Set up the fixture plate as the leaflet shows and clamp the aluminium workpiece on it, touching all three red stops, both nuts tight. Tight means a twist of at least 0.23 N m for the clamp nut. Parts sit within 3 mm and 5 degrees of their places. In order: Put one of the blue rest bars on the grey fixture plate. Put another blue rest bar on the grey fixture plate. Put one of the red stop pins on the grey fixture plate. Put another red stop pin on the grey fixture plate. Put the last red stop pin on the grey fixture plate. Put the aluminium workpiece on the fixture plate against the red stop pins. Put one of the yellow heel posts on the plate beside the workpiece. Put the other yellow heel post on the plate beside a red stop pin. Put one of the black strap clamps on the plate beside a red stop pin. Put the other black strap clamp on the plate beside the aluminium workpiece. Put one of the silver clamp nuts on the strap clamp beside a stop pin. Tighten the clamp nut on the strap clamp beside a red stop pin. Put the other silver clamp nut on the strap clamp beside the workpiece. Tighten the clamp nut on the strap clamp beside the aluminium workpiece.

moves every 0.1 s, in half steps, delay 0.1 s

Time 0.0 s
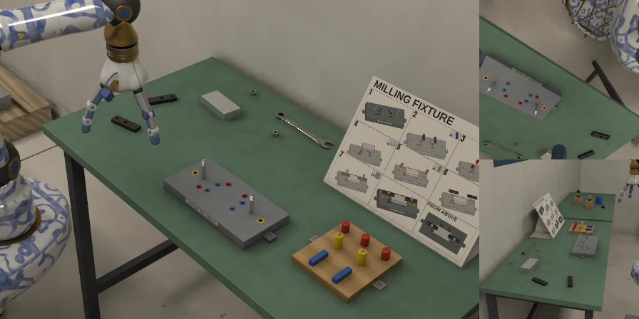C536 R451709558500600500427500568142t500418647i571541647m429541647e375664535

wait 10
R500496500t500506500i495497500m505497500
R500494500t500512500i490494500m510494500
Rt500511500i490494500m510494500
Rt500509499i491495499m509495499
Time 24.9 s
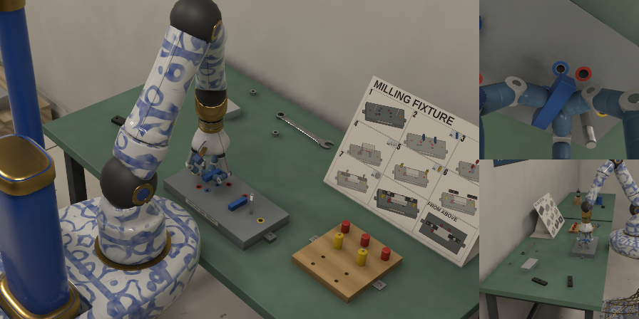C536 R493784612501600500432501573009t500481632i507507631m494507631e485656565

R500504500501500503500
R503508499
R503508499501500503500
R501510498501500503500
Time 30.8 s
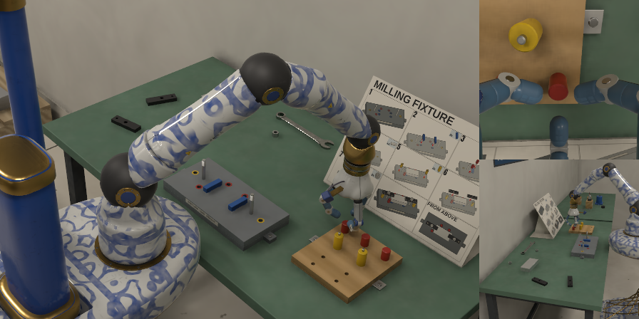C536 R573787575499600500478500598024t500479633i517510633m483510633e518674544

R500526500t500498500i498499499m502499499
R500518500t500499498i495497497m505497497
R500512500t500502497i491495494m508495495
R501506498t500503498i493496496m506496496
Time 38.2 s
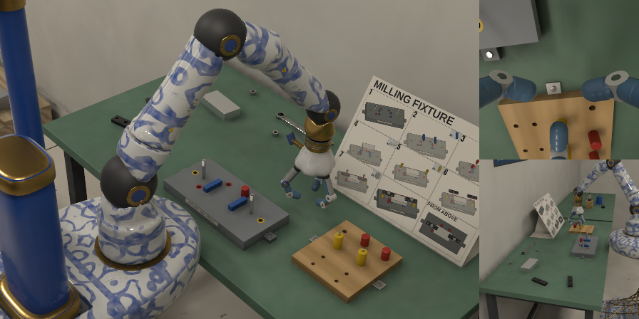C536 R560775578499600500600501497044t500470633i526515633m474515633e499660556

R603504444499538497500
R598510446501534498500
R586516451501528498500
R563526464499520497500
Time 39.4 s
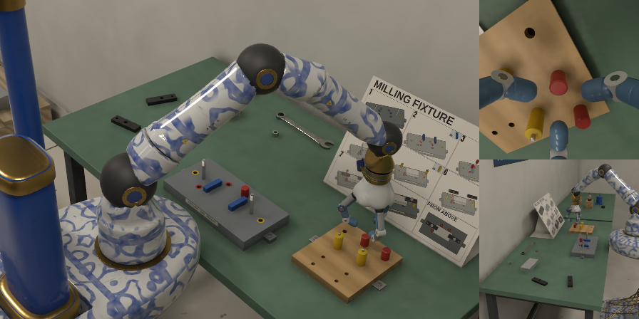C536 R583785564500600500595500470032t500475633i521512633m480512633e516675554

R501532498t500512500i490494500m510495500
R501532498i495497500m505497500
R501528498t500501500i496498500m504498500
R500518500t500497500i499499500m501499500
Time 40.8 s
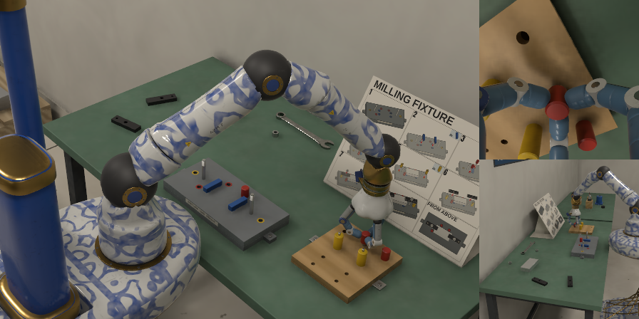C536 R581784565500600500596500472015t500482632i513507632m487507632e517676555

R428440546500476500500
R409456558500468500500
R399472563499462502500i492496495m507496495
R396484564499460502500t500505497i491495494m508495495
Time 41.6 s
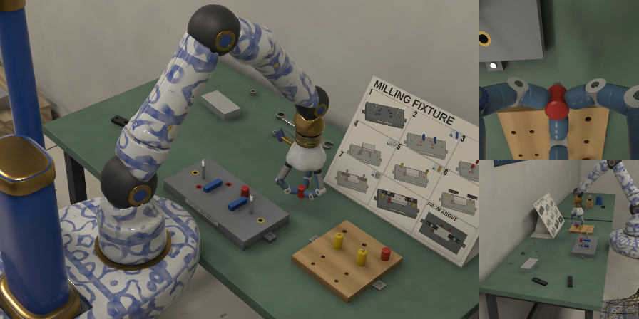C536 R541775590501600500597499525014t500482632i513507632m488507632e491656559

R396500565499458502500
R394502566499458502500
R396502566499460502500
R404508561499466502500
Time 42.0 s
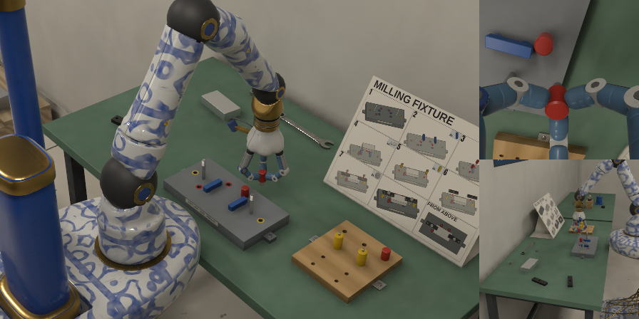C536 R519775605501600499584500554014t500482632i513507632m488507632e482654563

R415516554502472501500
R436526540502480501500
R461530523501488503500
R482520511499494502500
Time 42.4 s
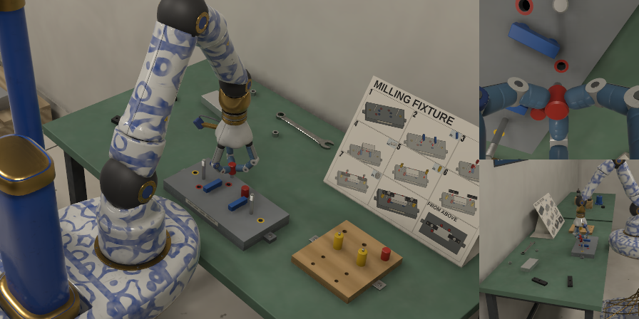C536 R504781613501600500575500567014t500482632i513507632m488507632e479655568

hold
hold
R500498500502500501500
hold
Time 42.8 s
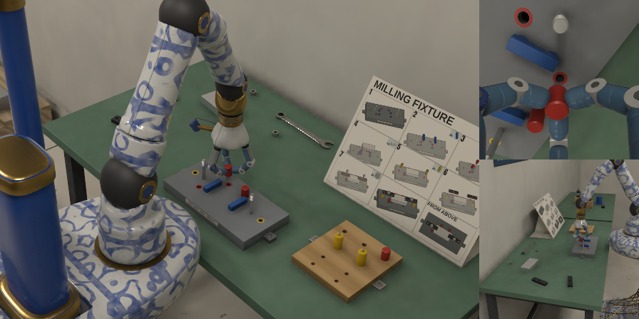C536 R504781614501600500574500567014t500482632i513507632m488507632e479655569

hold
hold
R502504501501500503500
R504508501
R504510501501500503500
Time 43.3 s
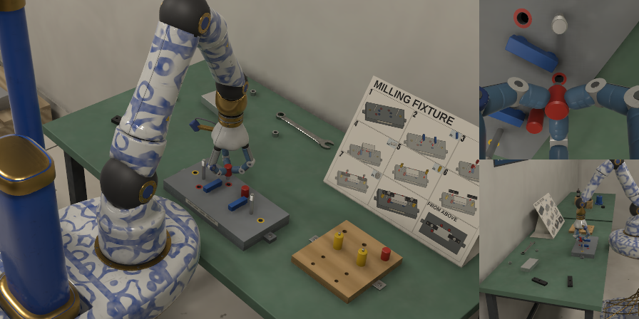C536 R504782614500600501574500567014t500482632i513507632m488507632e480656569

R502510501501500503500
R502510501
R502510501
R500510500
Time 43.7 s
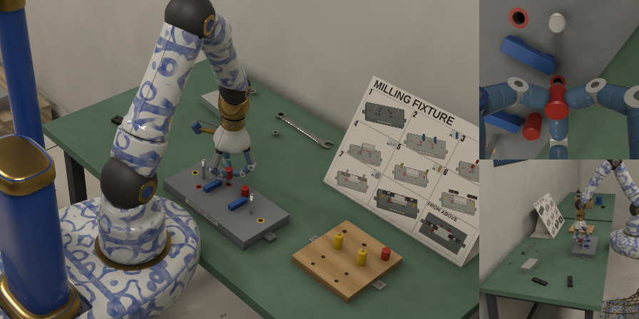C536 R504784614498600501574501567014t500482632i513507632m488507632e482657570

R500508500
R500508500
R500510500
R500510500
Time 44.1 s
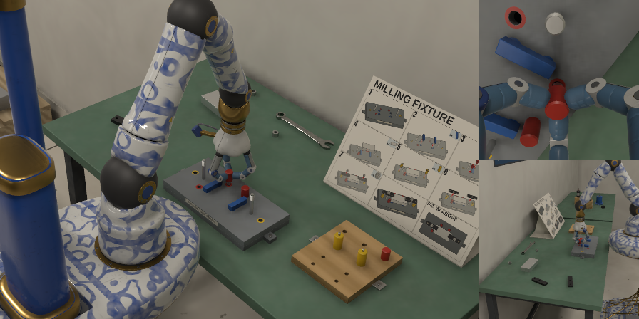C536 R504787614498600501574501567014t500482632i513507632m488507632e483658572

R500510500
R500510500
R498510499
R500508500
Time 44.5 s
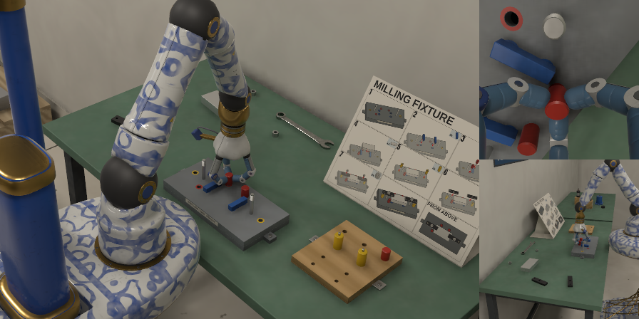C536 R504789614498600501574501567014t500482632i513507632m488507632e484659573

R500506500
Rt500506497m508496496
R500498500
hold
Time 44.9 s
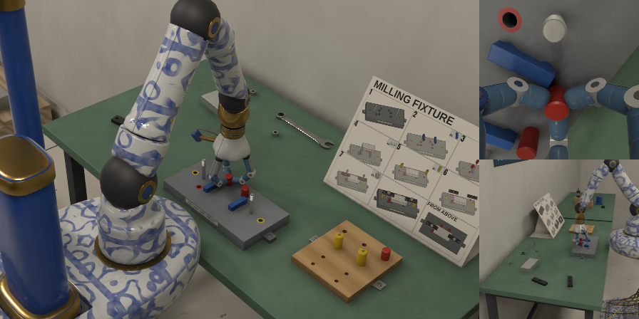C536 R504789614498600501574500567014t500482632i513507632m488507632e484659573

R500500500
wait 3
Rt500503498i494497497m505498497
R500498500t500501500i499499500m501499500
Rt500499500i501500500m499500500
R500498500t500499500i501501500m499501500
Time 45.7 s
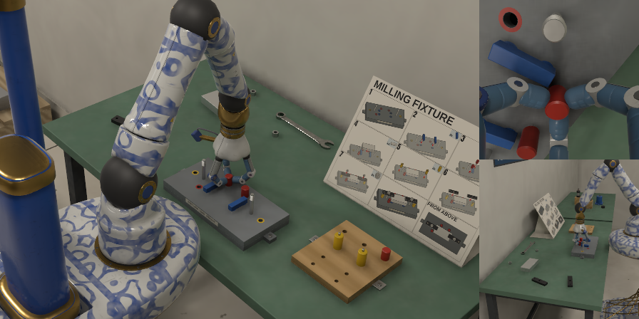C536 R504789614498600501574500567016t500482632i514507633m487507633e484659573

Rt500498499i502501499m498501499
Rt500497499i502501499
Rt500495500i505503499m494503500
Rt500497501
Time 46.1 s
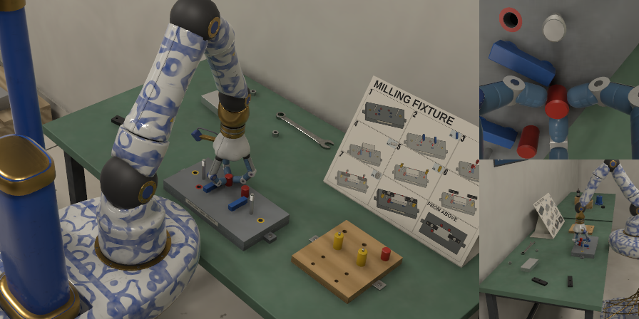C536 R504789614498600501574501567025t500477632i517509632m483509632e484659573

Rt500499501m496503501
R501494498t500500501i503502500m497502500
R503472497t500494500i507504500m494504500
R511448493499504502500t500493500i507504500m493504500
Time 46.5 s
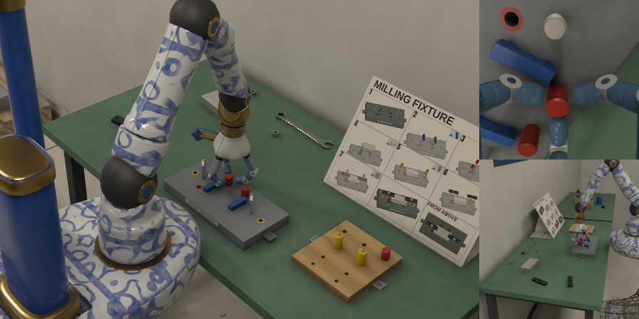C536 R505785614498600501574501567036t500474633i523513632m478513632e483658571

R541444472499512502500
R574452449498520499500
R593470436498528499500
R601482432498532499500
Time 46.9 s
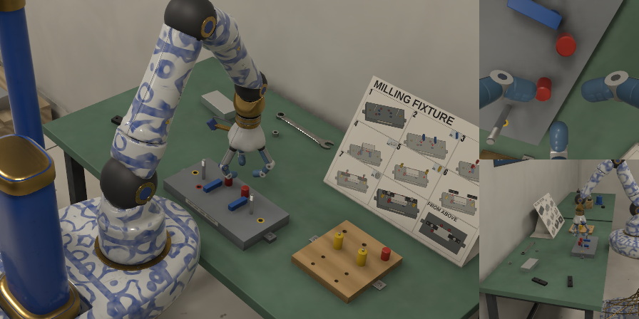C536 R518777605498600501583501556044t500470633i526515632m474515633e483654562

R603492431498534499500
R601498430498536499500
R601500430498538499500
R601500430498538499500
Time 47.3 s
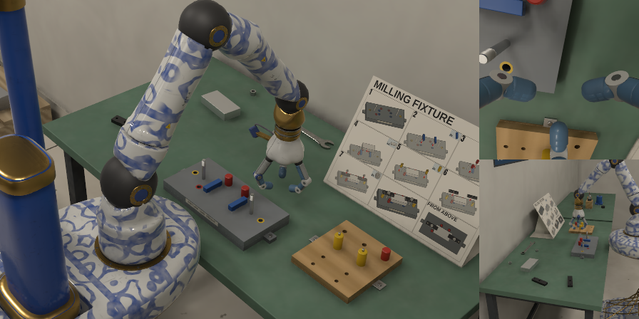C536 R543775588498600501596502529045t500470633i526515632m473515633e492656558

R601500430499538497500
R601500432499538497500
R599502432499538497500
R601502432499538497500
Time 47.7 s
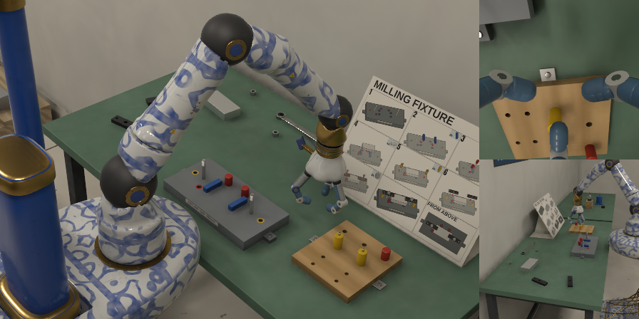C536 R565776573498600500600502500045t500470633i526515632m473515633e502662555

R601502430499536497500
R601504432499532497500
R593510436499528497500
R584518444501524498500
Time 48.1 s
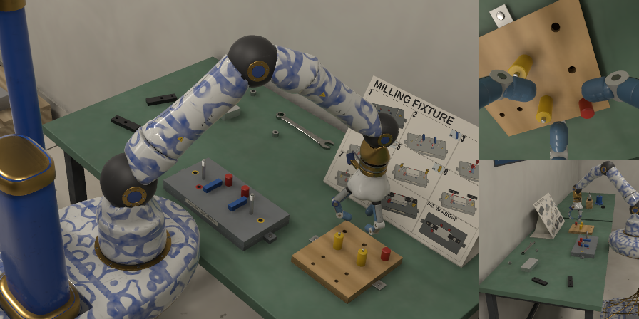C536 R586777558498600500597501476045t500470633i526515632m473515633e515673552

R559526461501518498500
R536530474499510497500
R516520489499504497500
hold
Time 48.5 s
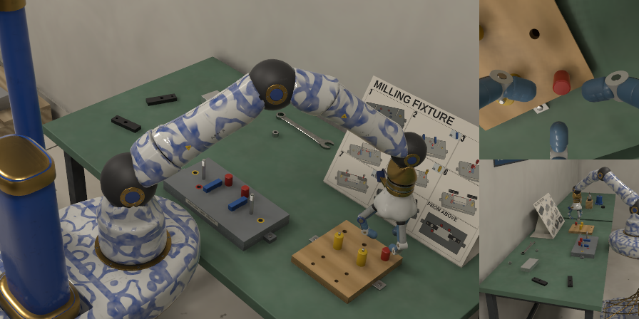C536 R593782553499600500595501470045t500470633i526515632m473515633e522681550

R499500502501500498500
hold
R500502500t500501500i498499500m502499500
R500510500t500506500i493496500m507496500
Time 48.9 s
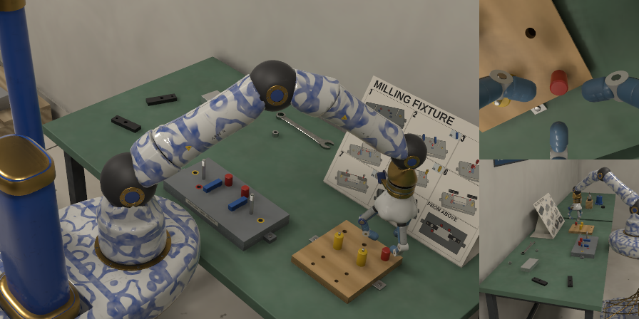C536 R593782553500600500595500470043t500470633i526514632m474515632e522681550

R499520497t500510500i490495500m510494500
R499528497t500513500i490495500m510494500
R501532498t500510500i491495500m506497500
R500530500t500506500i496498500m505498500
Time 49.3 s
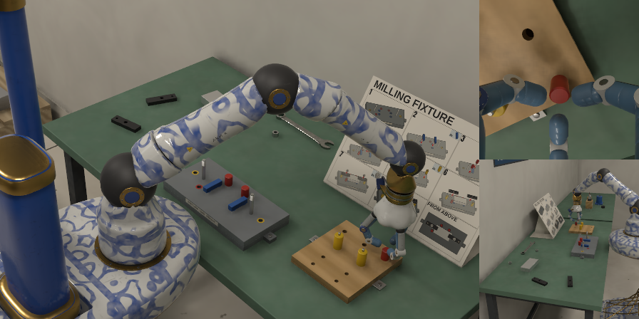C536 R593788553499600500595501470020t500483633i516509632m484509633e524683550

R500524500t500501500i497498500m504498500
R498518499t500498499m501499499
R500512500t500500498i495497497m504498497
R500506500t500503498i493496496m505497496
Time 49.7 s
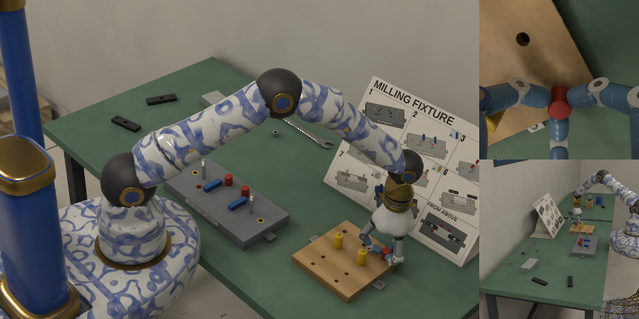C536 R593792553500600500595500470017t500483632i514508633m486508632e525685550

Rt500503498m506497496
Rt500504498m506497497
Ri493496496m507497497
Rt500504498i492496495m507496496
Rt500505497i491495494m508496495
hold
Rt500504498i492496496m507497496
R498496499t500503499i494497497m505497497
R497472501
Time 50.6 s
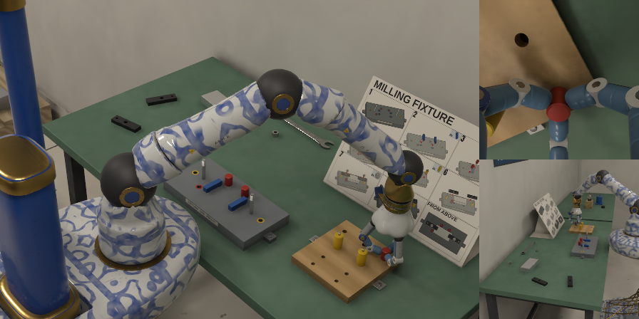C536 R593792553500600500595500470015t500484631i513507632m487507631e525685550

R490442505500498500500
R460428520500484500500m506498497
R426430539500468500500
R405446553500456500500t500505497i492496495m507497496
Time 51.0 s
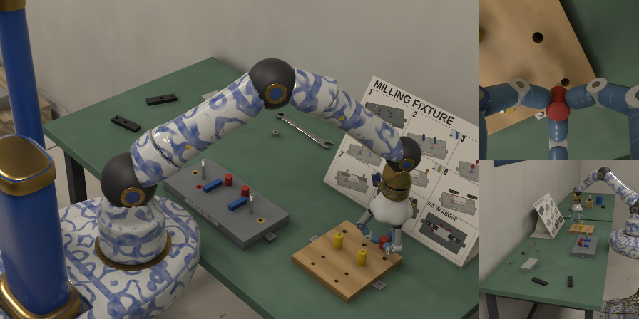C536 R585778557500600500598500482015t500484632i513507632m486507632e515673551

R394464558499450502500m508496496
R389476560499446502500i491495494m508496495
R389482560499444502500t500505497
R385488561499438502500
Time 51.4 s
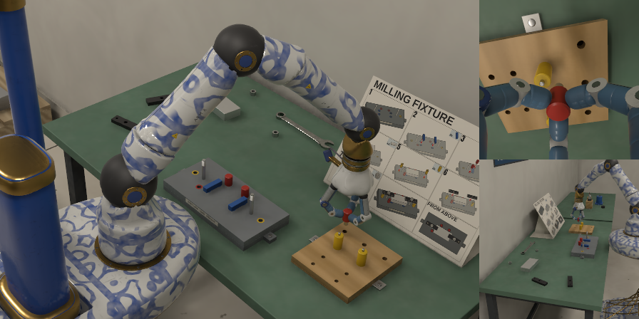C536 R565773568501600500599499515015t500484632i513507632m487507632e500660552

R385492561499438502500i491496495
R387494561499436502500
R387496561501436503500
R387498559501436503500
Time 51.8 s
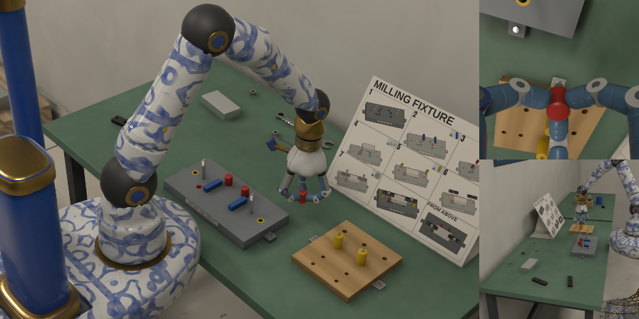C536 R537771583501600500578499563015t500484632i513507632m487507632e486652552

R387500559499436502500
R387500561499438502500
R387502561499440502500
R387506561499442502500
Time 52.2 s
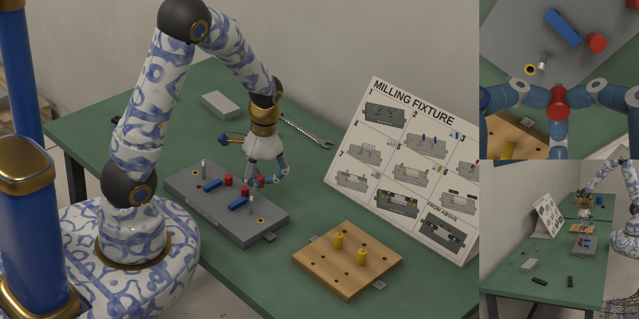C536 R516771594501600500547500588015t500484632i513507632m487507632e477649554

R389512560501446503500
R395520556501454503500
R408528549501462503500
R433536537501472503500
